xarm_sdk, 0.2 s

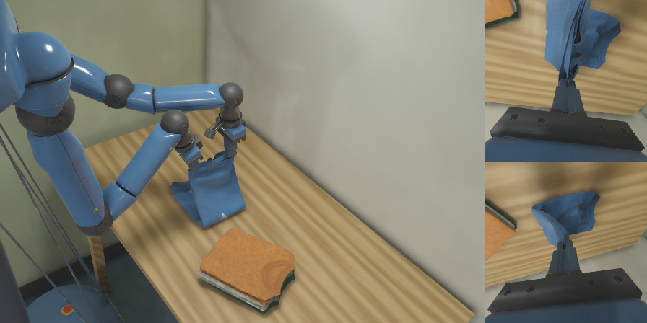R 489 -133 1022, 36 14 -92, 0 99 16, 3. L 625 -135 1018, 9 5 -99, 0 100 5, 4. Base. Camera -149 -1122 2016, 50 59 -64, 80 -60 6
right.set_servo_cartesian([489.0, -133.3, 1022.0, 170.4, 20.7, 176.5])
right.set_gripper_position(30)
left.set_servo_cartesian([625.3, -134.5, 1018.3, 177.0, 5.1, 179.5])
left.set_gripper_position(36)
base.move(0.0, 0.0, 0.0)

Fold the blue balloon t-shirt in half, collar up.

right.set_servo_cartesian([488.9, -135.4, 1021.7, 170.3, 20.7, 176.5])
right.set_gripper_position(0)
left.set_servo_cartesian([625.2, -136.8, 1018.0, 176.9, 5.1, 179.5])
left.set_gripper_position(0)
